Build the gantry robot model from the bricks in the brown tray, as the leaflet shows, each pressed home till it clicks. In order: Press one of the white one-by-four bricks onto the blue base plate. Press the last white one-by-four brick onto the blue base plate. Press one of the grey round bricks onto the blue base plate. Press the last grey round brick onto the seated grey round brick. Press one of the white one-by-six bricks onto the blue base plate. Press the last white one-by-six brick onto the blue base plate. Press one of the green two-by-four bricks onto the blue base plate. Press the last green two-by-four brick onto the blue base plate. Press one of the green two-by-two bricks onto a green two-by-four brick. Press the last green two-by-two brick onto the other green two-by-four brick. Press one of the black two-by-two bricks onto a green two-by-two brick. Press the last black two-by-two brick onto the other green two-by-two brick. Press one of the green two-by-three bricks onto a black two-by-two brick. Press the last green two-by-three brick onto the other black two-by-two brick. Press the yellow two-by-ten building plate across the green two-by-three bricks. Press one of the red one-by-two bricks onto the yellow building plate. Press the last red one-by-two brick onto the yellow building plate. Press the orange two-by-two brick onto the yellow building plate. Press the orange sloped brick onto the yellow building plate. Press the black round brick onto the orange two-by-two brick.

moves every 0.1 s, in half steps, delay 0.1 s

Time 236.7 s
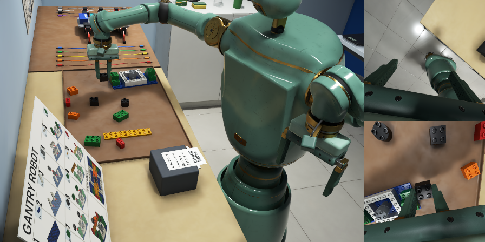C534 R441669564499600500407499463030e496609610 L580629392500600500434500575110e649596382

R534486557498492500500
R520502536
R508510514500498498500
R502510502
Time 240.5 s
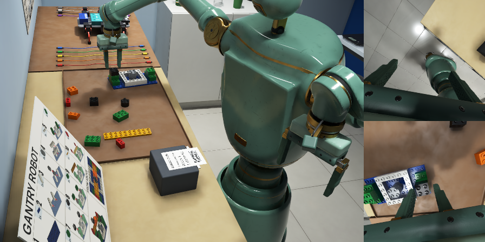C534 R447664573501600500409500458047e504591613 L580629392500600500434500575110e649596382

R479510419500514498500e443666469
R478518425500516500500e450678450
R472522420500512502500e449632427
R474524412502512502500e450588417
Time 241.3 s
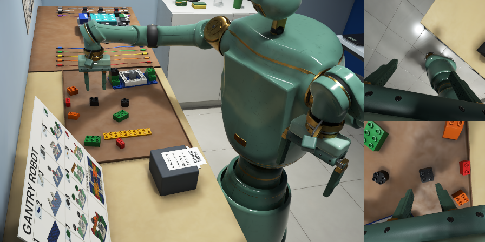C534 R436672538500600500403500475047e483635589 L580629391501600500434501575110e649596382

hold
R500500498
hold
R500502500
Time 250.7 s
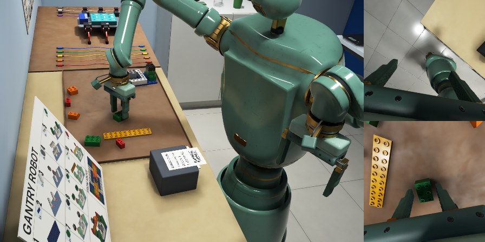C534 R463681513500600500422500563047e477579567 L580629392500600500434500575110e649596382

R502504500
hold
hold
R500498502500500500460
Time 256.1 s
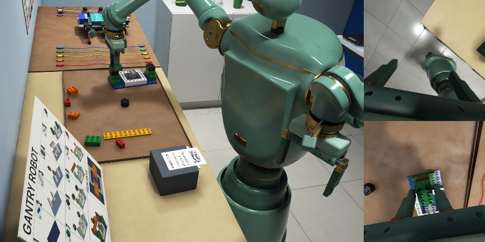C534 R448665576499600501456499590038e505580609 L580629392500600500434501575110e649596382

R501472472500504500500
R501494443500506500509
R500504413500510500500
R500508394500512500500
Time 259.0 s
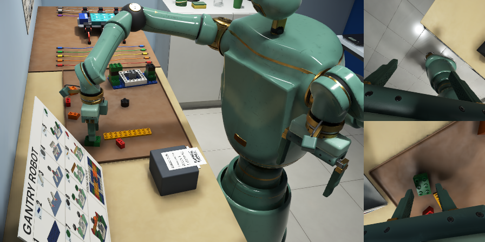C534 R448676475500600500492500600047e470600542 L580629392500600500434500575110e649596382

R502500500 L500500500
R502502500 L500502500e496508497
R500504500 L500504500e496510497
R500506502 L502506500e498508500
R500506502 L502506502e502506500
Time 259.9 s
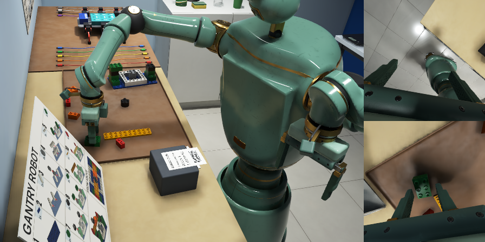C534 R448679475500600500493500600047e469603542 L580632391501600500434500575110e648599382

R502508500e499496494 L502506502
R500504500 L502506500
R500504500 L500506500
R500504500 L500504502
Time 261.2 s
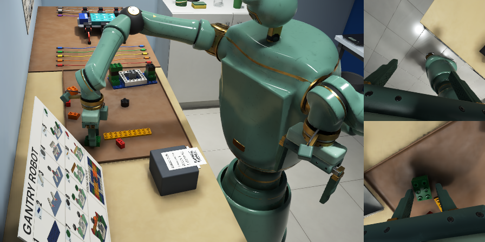C534 R448681475500600500492500600047e468603541 L580634392501600500434500575110e649601382

R505498497500498500500e498508500
R502500498
R500504500
R500504500
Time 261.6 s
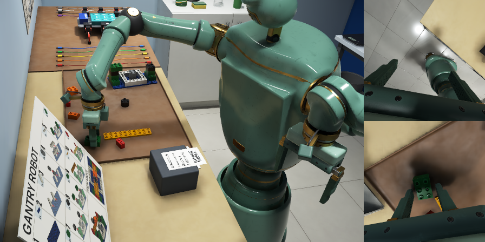C534 R449682474500600500491500600047e468604541 L580634392501600500434500575110e649601382

hold
hold
R502500502500500500460
R502500502500500500460
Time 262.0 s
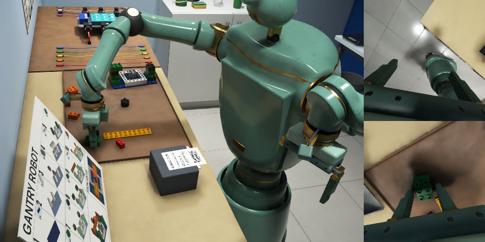C534 R449682474500600500491500600034e468604541 L580634392501600500434501575110e649601382

R500498500500500500466
R500498500
hold
hold
R502484500
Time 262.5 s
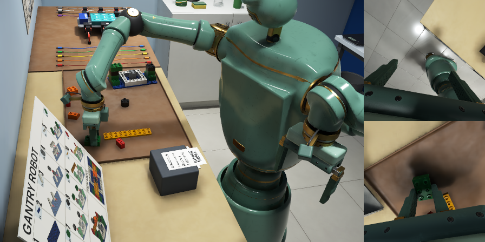C534 R449682474500600500491500600031e468604541 L580634392501600500434501575110e649601382

R503470505
R507470526500498500500
R515478552500496500500
R525482584500492500500e503488592
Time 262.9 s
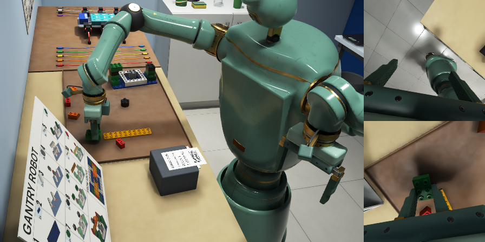C534 R450677478500600500490500600031e468601544 L580634391500600500434500575110e649601382

R533482608500490500500e510484608
R536482621500490500500e522480620
R540482625502488498500e532494624 Le500496502
R539482627502488498500e542514626
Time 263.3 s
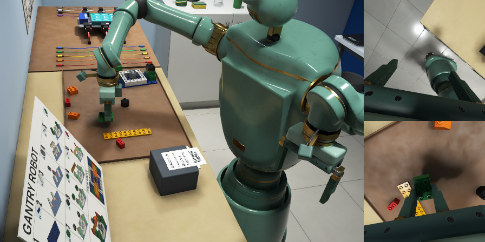C534 R456673501499600499483501599031e471597567 L580634392501600500434500575110e649601382

R537486627502490498500e553534630
R537484627502490498500
R539484627502488498500
R539484627504488499500
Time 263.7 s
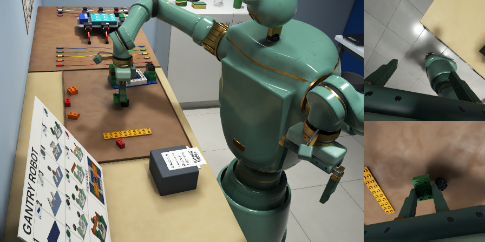C534 R464670528499600498475501597031e483604595 L580634392500600500434500575110e649600382

R538486625504490499500
R538486625504490499500e605606569
R537484627504488499500e610584553
R539484629504488499500e615550546
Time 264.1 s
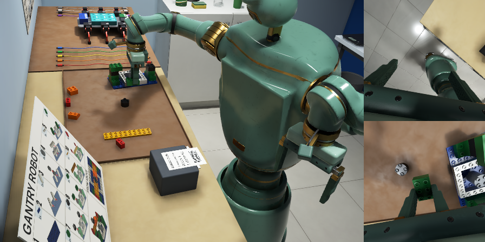C534 R472666555499600498467501594031e505627615 L580634392500600500434500575110e649600382

R537484627504490499500e615516540
R535484627504490499500e610496531
R534484622504490499500e603486524
R529486597504492499500
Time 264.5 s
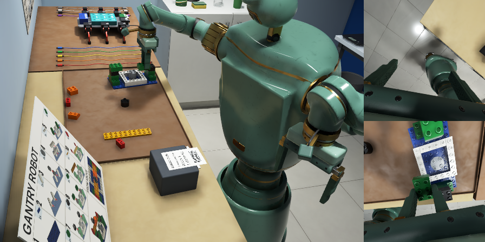C534 R480663581499600498459501591031e530635624 L580634392500600500434500575110e649600382

R522492569502494498500
R511500539e532492504
Re512490502
R500502502502500500500
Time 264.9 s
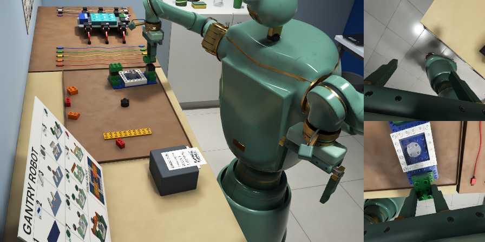C534 R483662594500600499456501590031e543633626 L580634392500600500434500575110e649600382

R500502500
hold
hold
R499506494
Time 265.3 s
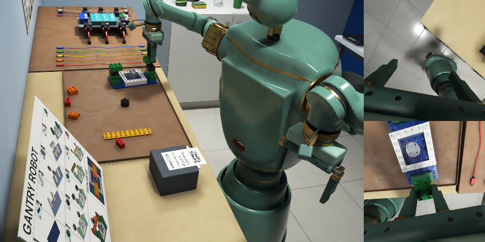C534 R483662594500600500456500590031e543633626 L580634392501600500434501575110e649600382

R498512487500500498500
R500510490
R501508496
R502506500
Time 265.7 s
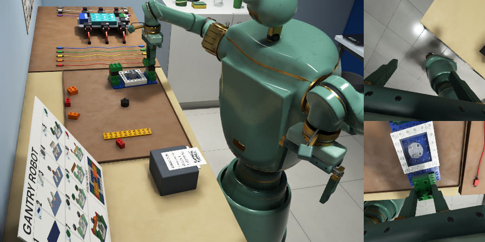C534 R483664592501600500456500590031e542634626 L580634392501600500434501575110e649600382

R502506500
R500508500
R500512500
R500518500
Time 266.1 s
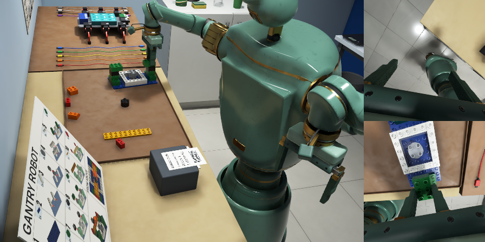C534 R483665592501600500456500590031e543635626 L580634392500600500434500575110e649600382

R500522500
R500520500
L498498502
R500512500
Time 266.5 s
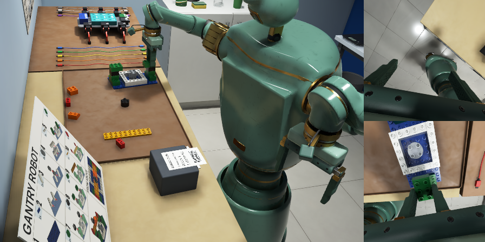C534 R483666592500600501456499590031e543636625 L580634391500600500434500575110e649600382

R500504500
hold
hold
hold
R500500500500500500500
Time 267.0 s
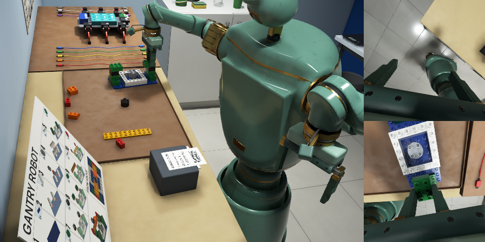C534 R483666592500600501456500590030e543635625 L580634392500600500434501575110e649600382

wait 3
R500500500500500500515
R500500500500500500508
hold
hold
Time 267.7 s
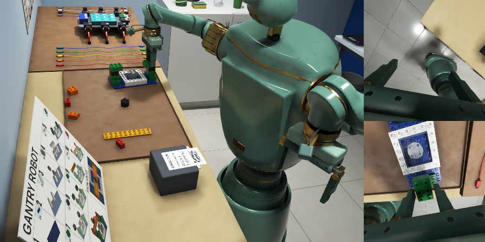C534 R483666592500600501456500590039e543635625 L580634392500600500434501575110e649600382

R500488500
R500462502
R500450492
R496470469500502500500
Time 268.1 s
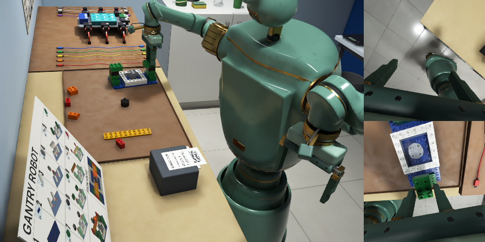C534 R483663592500600501456500590038e542632626 L580634392501600500434501575110e649600382

R489494441500502500509
R482504411498504500500e428486493
R480510390498504500500e403494484
R482516381498504500500e389496471 Le500500500
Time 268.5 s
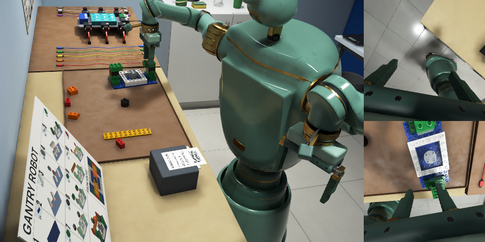C534 R481660580500600501457500590047e533626626 L580634392501600500434501575110e649600382

R482518379498504500500e387488461
R484518379498504500500e387478450
R484518379498504502500
R486516379498504502500
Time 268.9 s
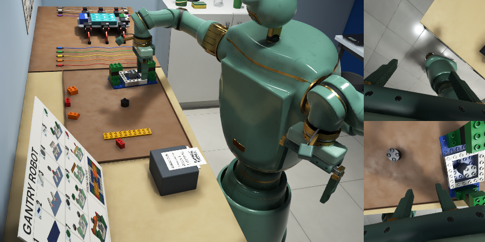C534 R477664554501600501460500592047e508623618 L580634392501600500434501575110e649601382

R488518378498504502500
R488518380498504502500e408428405
R490518382496504501500e420432393
R494518381496504501500e432438384
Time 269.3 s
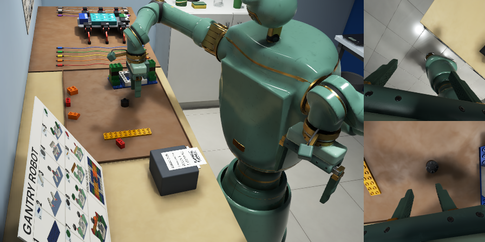C534 R474668528501600502463499593047e485609600 L580634392501600500434501575110e649600382

R494518381498506502500e446446378
R494518383e458452374
R496518393496504501500e473464385
R497516416e482484413
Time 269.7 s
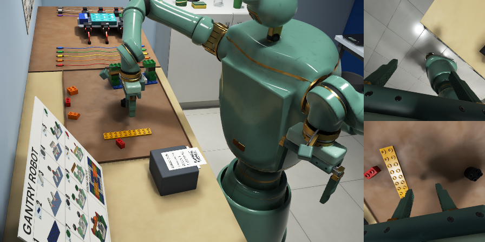C534 R473673500500600502467498594047e472595566 L580634391501600500434501575110e649600382

R498514447e492500446
R499508475e496502479
Re499502496
hold
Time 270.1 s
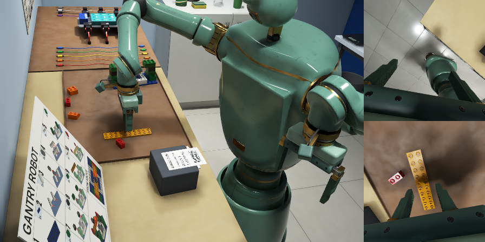C534 R473675490500600501468499595047e470595559 L580634391501600500434501575110e649600382

hold
R502518498500498500500
R505536497500496500500
R502538498
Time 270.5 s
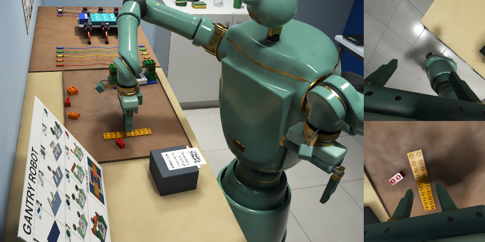C534 R473677490500600500467500595047e470596558 L580634392500600500434501575110e649600382

R500528500
R502516500
R502508500
hold
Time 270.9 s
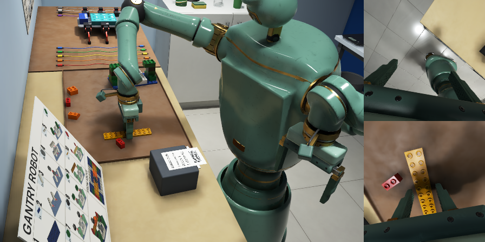C534 R473683490500600500466500594047e469599556 L580634392501600500434501575110e649600382

hold
R500500500500500500460
R500500500500500500460
R502498500500500500466
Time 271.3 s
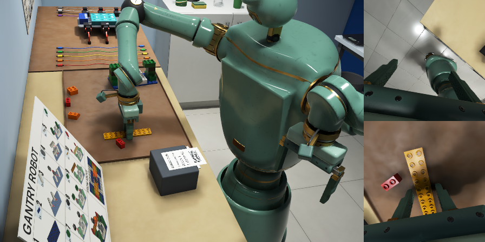C534 R473684490500600500466500594034e469599556 L580634392501600500434501575110e649600382

R502498502
hold
hold
hold
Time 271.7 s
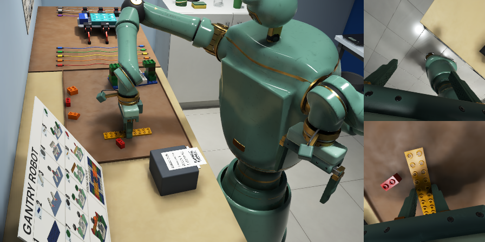C534 R473684490500600500466500594031e469599556 L580634392501600500434501575110e649600382

R498484524e504500533
R496470554500498500500e511486559
R494466586500496500500e521480592
R492468610500496500500
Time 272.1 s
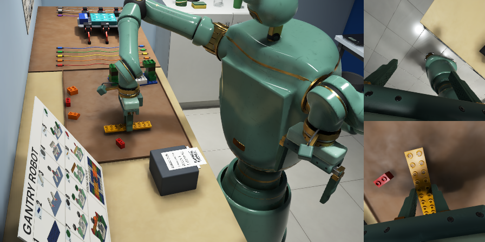C534 R473680498500600500465500594031e470598563 L580634392501600500434500575110e649600382

R489464622502496500500
R492466629502496498500
R492466629502496498500e575562630
R492468629504494499500
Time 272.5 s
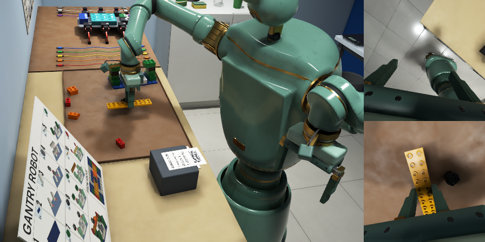C534 R470671527500600498462502593031e485604598 L580634392500600500434500575110e649600382

R492468629504494499500
R491468626504496501500e586608571
R492468627504496501500e581586548
R492468629504496499500e577562537
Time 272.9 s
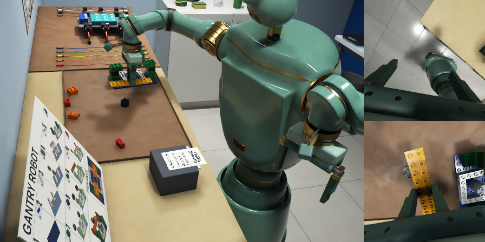C534 R468665551500600498459502591031e500623613 L580634392500600500434500575110e649600382

R490470628504496499500e569526531
R491472622504496499500e567496533
R494478599504496501500e550482526
R493488570e536484517
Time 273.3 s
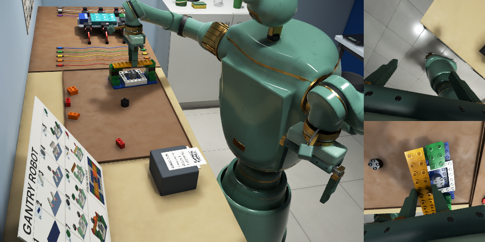C534 R466659576500600499456501590031e516631621 L580634392500600500434500575110e649600382

R495500538e517496507
R498506512e504502501
R500506502e498504498
hold
